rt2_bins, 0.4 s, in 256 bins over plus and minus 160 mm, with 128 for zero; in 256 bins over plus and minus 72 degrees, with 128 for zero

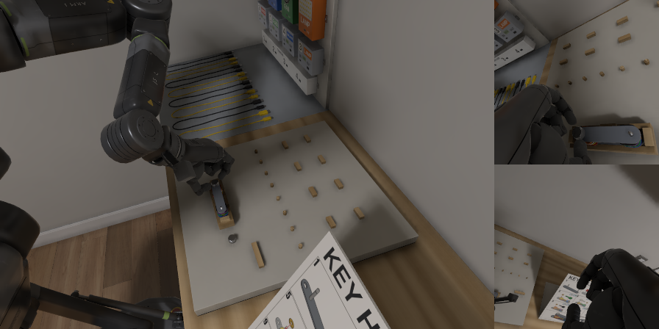R 298 46 563, 0 0 -100, 100 0 0, 11, tips 18 29 106, 17 65 108, 6 44 74, -10 40 66, -21 39 60. L 351 216 67, 0 1 -100, -72 -69 -1, 12, tips 18 -28 107, 17 -66 108, 7 -44 74, -10 -40 66, -21 -39 59. Base. Camera 472 -204 533, -8 71 -70, 99 -1 -12

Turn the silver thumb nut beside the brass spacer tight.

0 128 128 128 128 128 128 225 128 128 128 128 128 128 128 128 128 128 128 128 128 128 128 128 128 128 128 128 128 247 128 124 128 128 135 128 128 128 128 128 128 128 128 128 128 128 128 128
